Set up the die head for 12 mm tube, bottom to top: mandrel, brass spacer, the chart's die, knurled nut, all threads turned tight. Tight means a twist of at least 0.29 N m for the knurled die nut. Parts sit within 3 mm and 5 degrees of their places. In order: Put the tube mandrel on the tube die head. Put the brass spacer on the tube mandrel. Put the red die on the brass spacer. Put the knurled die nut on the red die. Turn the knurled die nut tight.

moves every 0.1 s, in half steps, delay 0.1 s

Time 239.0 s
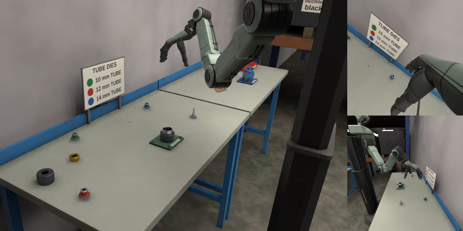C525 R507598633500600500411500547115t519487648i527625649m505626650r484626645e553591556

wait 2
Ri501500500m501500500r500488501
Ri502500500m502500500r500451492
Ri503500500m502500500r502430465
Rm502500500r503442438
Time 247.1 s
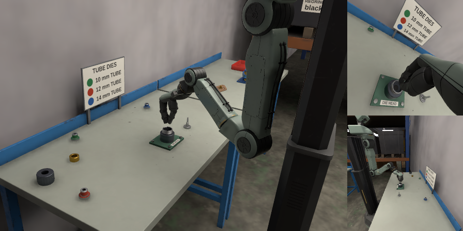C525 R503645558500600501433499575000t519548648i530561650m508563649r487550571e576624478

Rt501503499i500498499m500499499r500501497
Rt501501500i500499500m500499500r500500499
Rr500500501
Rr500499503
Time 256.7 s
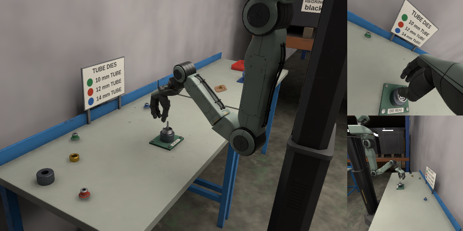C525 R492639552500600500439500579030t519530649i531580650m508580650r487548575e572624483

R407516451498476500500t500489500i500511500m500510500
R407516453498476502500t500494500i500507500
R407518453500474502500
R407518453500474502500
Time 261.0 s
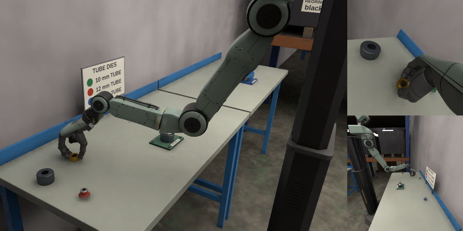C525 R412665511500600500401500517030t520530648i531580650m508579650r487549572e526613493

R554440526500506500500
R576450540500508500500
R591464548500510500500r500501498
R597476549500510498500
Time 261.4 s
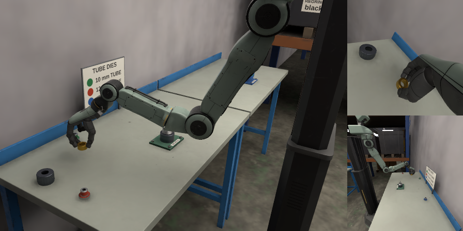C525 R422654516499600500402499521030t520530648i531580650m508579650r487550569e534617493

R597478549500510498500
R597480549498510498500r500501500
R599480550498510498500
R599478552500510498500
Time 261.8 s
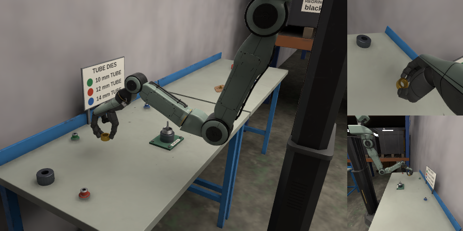C525 R443649527499600500404499528030t520530648i531580650m508579650r487551567e549621493

R599478552500510498500
R599480550500510498500
R599480550501510496500
R597480549501510496500
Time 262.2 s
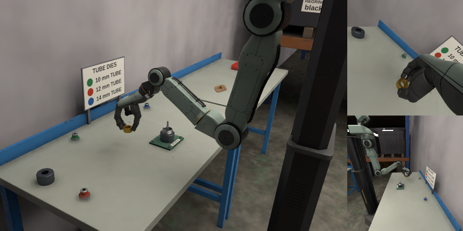C525 R464644538498600500406499535030t520530648i531580650m508579650r487551568e561623490

R597480551500510498500
R599480552500510498500
R597480549500510498500
R590484546500510498500
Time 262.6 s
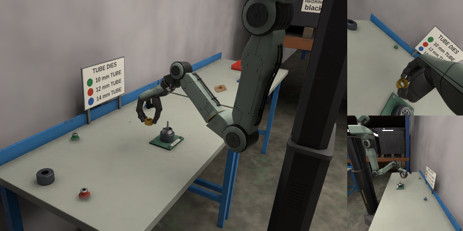C525 R486640549499600500409499542030t520530648i531580650m508579650r487551568e568624487

R576492540500508498500
R552502527500506498500
R530508515
R513508508500502498500
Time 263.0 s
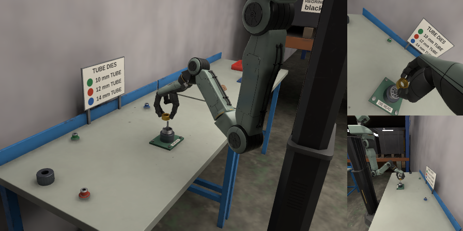C525 R502638557499600500412499547030t520530648i531580650m508579650r487551568e571624485

hold
hold
hold
hold
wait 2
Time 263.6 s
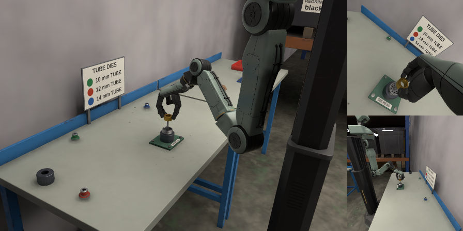C525 R503639558499600500412499548030t520530648i531580650m508579650r487551568e571624484

R500508500
R500520500
R500534500
R500540500
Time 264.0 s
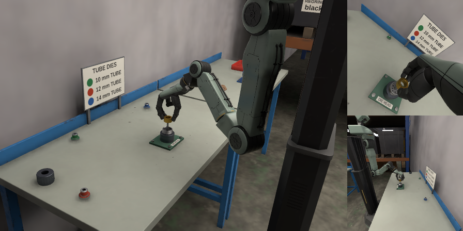C525 R503642559500600500412500548030t520530648i531580650m508579650r487551568e571624483

R500534500
R500524500
R500518498
R500514498
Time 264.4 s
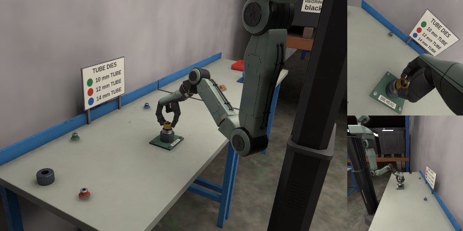C525 R503649559500600500412500548030t520530648i531580650m508579650r487551568e573624480

R500512500
R500510502
R500506500
hold
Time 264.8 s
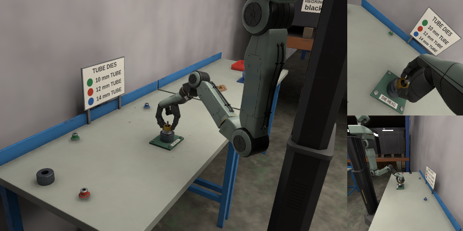C525 R503652559500600500412500548030t520530648i531580650m508579650r487551568e574624479

hold
Rt500509498i500495499m500496499
R500496500t500503500i500498500m500499500
Rt500499500i500501500m500501500
R500494500
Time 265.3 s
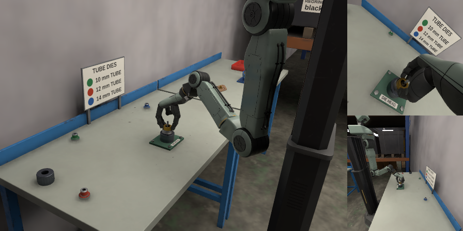C525 R503651559499600500412499548032t519529649i531580650m508579650r487551568e574624479

R500484500i500501500
R498468498t500499500i500501500m500501500
R491448484500496498500t500496500i500505500m500506500r500499504
R479436466498494498500i500506500m500507500r500499506
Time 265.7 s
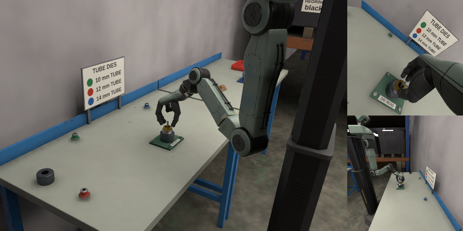C525 R503646558500600500412499548034t519528649i531582650m508581650r487551568e573624480

R462456441498488500500r500499506
R445486418500484500500r500499506
R439504406500482500500r500499506
R441510407498480502500r500499504
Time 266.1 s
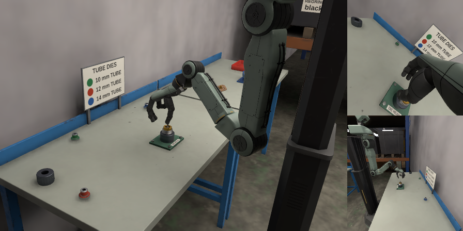C525 R494639544501600501408500539043t519525648i531587650m508587650r487549576e573624481

R441514407498480502500r500499502
R441514409498480502500r500499501
R439512408500482502500
R439512406500482502500
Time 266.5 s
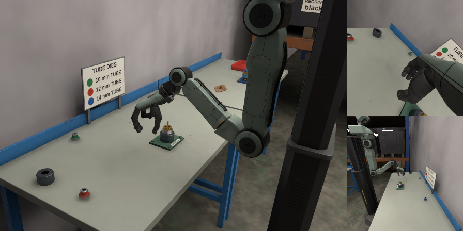C525 R481641523500600500403500525043t519525648i531587650m508587650r487548579e576624480

R439514406498480502500
R439514406498480502500
R439514408498482502500
R439514408498482502500
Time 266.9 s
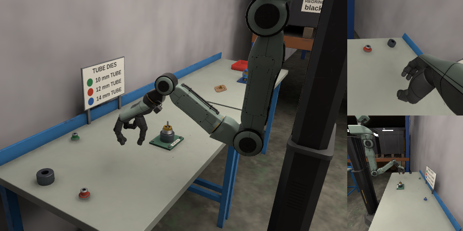C525 R468644503500600501401500511043t519525648i531587650m508587650r487548580e573624483

R439512406498480502500
R441512407498480502500
R441514407498482502500
R439514408498482500500
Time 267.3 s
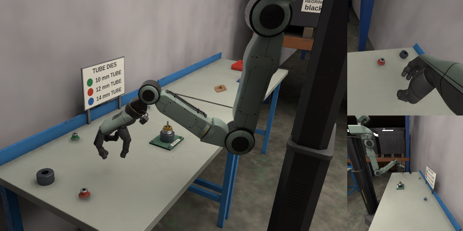C525 R455647482500600501400500497043t519525648i531587650m508587650r487548580e565624484

R439516408500480502500
R440518411500482502500
R448528422498484502500
R458538438498488502500
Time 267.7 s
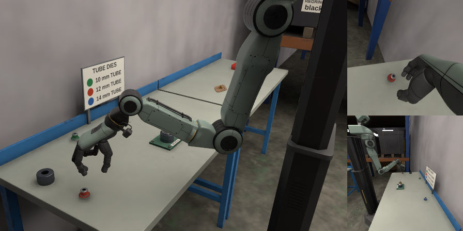C525 R442650462500600501401501484043t519525648i531587650m508587650r487548580e553622482

R476538463498492502500
R491530484
R496518497
hold
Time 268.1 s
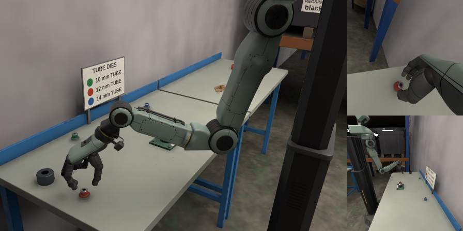C525 R438658455500600500402500479043t519525648i531587650m508587650r487548580e548621480

hold
hold
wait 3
R498514502t500503500i500496500m500497500
R494528501t500505500i500494500m500495500
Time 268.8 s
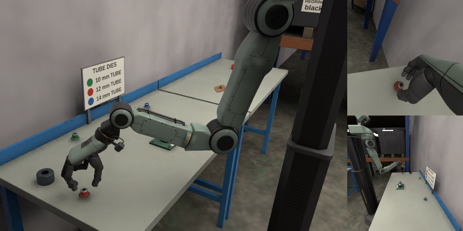C525 R438658455500600500402500479043t519525648i531587650m508587650r487548580e549622480

R494532501i500494500m500495500
R498526502t500504500i500494500m500495500
R500516502t500503500i500494500m500495500
Rt500503500i500494500m500495500
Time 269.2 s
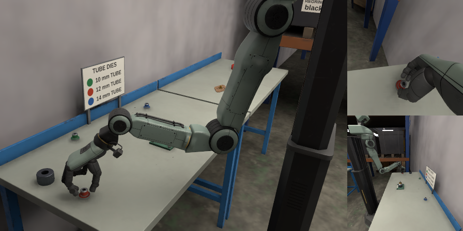C525 R437664455500600500402500479032t520530648i531580650m508581650r487548580e549622480

Rt500504500i500494500m500495500
Rt500504500i500494500m500495500
Rt500504500i500494500m500495500
Rt500504500i500493499m500495500
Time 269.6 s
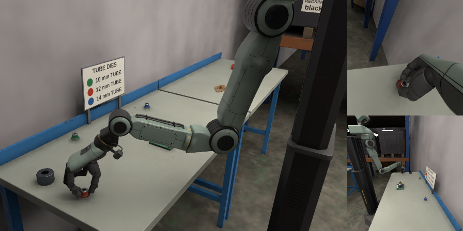C525 R437665456500600500402500479021t520534649i531573650m508575650r487548580e549622480

Rt500499500i499499499m500495500
Rt500502499i499497499m500499499
Rt501507499i499496499m500498499r500500499
Rt501512497i499494498m500498498r500500496
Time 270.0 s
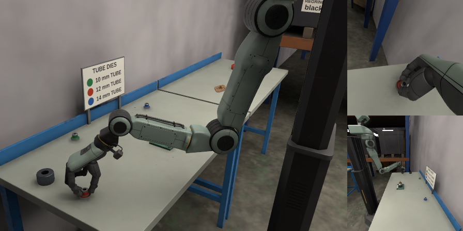C525 R437665456500600500402500479018t519533649i531570650m508571650r487548580e549622480

Ri499495499m500497499
Ri499494499m499496499r500500496
R500498500t501509498m499495498r500500497
R500484500i499494498r500500497
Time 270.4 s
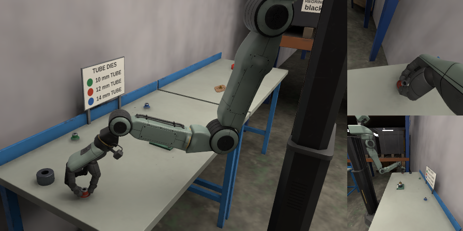C525 R437665456500600500402500479015t519536648i531569651m508572650r487548575e549622480

R504468503r500501497
R515450521500502500500
R529440546500506500500t501510498r500501497
R543450566500510500500t502512497i498494498m500495498r500501497
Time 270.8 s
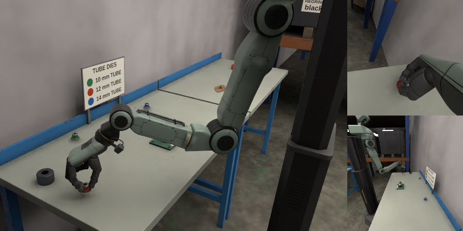C525 R438658457500600500402500480015t519536648i531568650m508571650r487549572e549622480

R555466582500512498500t502513497i498493498
R560476587500514498500m500494498r500501498
R558480589500514498500r500502499
R558482589502512498500
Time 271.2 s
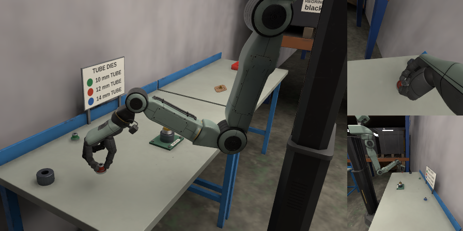C525 R449650474499600499401499488014t519536649i531569651m508571650r487550568e559623483

R558482589502512498500m500494497
R560484589500514498500
R560484589500514498500
R560482589502514498500
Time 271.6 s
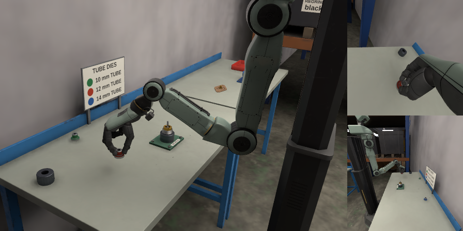C525 R461646493500600499400500498014t519536649i531569651m508571650r487552568e568624484

R558482589502514498500
R557482591502514498500
R558482589500512498500
R560482589500512498500
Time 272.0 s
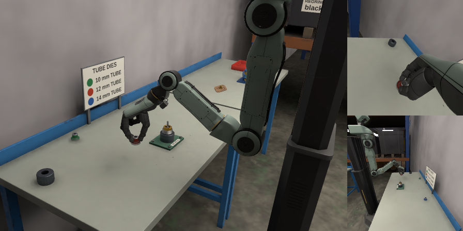C525 R474642513500600500400500508014t519536649i531569651m508571650r487552568e573624483

R560482589502514498500
R560482589502514498500
R559482591500514498500
R557482591500514498500
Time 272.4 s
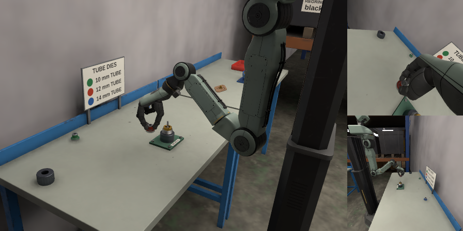C525 R487638532500600500402500517014t519536649i531569651m508571650r487552568e573624482

R556484589502514498500
R553488582502512498500
R545494569500510498500
R530504548500506498500
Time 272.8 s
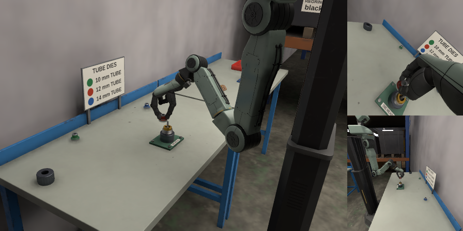C525 R499635551499600500404500527014t519536649i531569651m508571650r487552568e569624487

R518510527502504498500
R508506512
hold
hold
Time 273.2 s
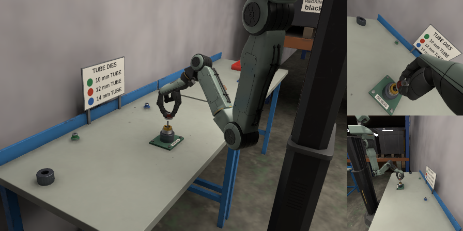C525 R503636558500600500405500530014t519536649i531569651m508571650r487552568e568624490

hold
R500500500
hold
hold
R496512497
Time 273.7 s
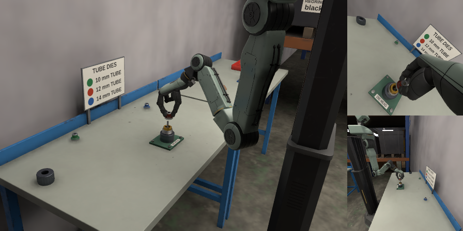C525 R503636558500600500405500530014t519536649i531569651m508571650r487552568e568624490

R492524497
R496532497
R500534500
R500526500
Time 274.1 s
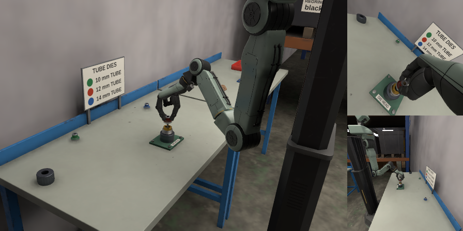C525 R502642558500600500405500530014t519536649i531569651m508571650r487552568e569624487

R500518500
R500514500
R500512500
R500508500
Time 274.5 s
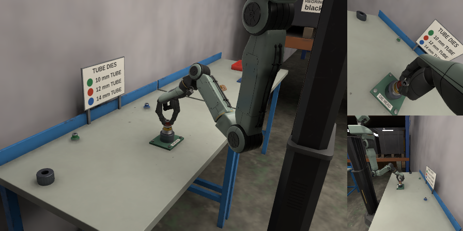C525 R502646558500600500405500530014t519536649i531568651m508571650r487552568e570624485

hold
hold
R500500500t500507499i499496499m500497499
R500498500t500501500i500499500m500499500
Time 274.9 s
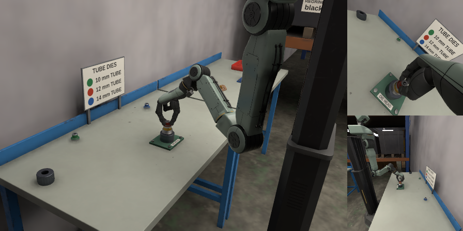C525 R502646558500600500405500530014t519536649i531568651m508571650r487552568e571624485

Rt500499500i500501500m500501500
R500496500
R500484500i500501500m500501500
R495472495t500499500i500502500m500501500
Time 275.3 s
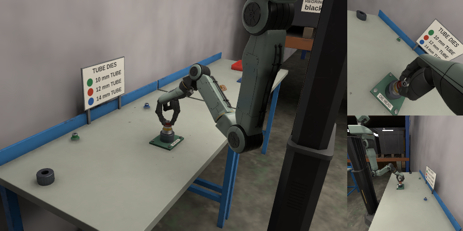C525 R502646558500600500405500530018t519534649i531570651m508572650r487552568e571624485

R473464479500498500500t500496499i500506499m500506499r500500501
R448464459500494500500t500493500i500511500m500509500r500498505
R429480443500492500500t501491500i500514500m500511500r500497508
R419498437500492500500t501490500i500513500m500511500r500497508
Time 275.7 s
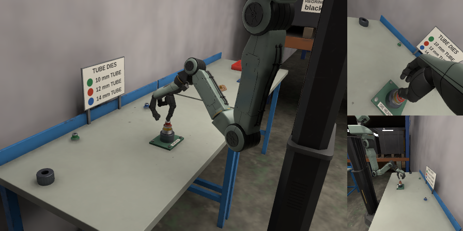C525 R495638552500600501404500528031t519529649i531578651m508580650r487550571e569624487

R416506435498492502500t500489500i500512499m500511500r500499506
R416508435498492502500t500489500i500511499m500511500
R416510437500492502500t500489500i500511500m500511500r500500502
R416512435500492502500t500489500i500511500m500511500
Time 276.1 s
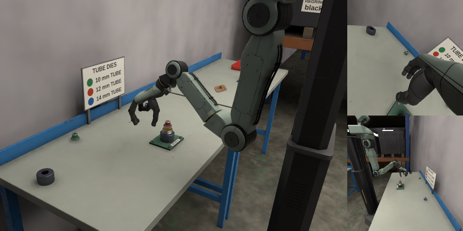C525 R476640537501600500402501522059t519516649i531594650m508594650r487549579e566624488

R416510435500492502500i500508500m500508500r500500501
R416510435500490502500t500496500
R416510435500490502500t501500500
R417510437498492502500t500502500
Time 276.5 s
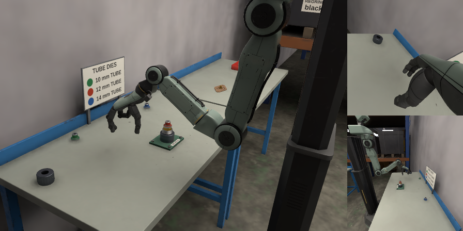C525 R458642523501600501401501515077t519507649i531603650m508603650r487548580e559623490

R416510437498492502500
R416510437500492502500t500501500
R416510435500492502500
R416510435500492502500
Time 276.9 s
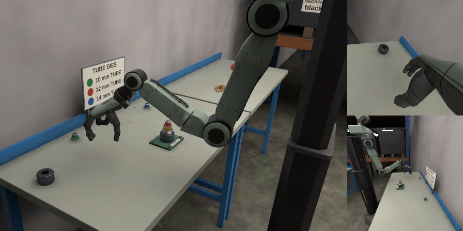C525 R440644509501600500400501510076t519509649i531603650m508603650r487548580e548621490

R416510437500492502500
R416510437500492502500
R416510435500490502500
R416510435500490502500
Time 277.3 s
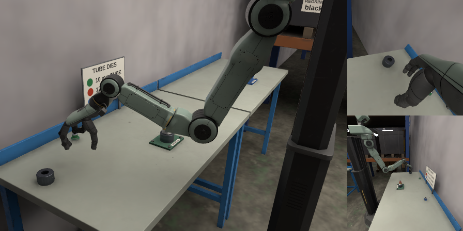C525 R422646494501600501400501503076t519509649i531603650m508603650r487548580e534617488

R416512437497492504500
R419518439497492504500
R432528450500494502500
R446534460500496502500
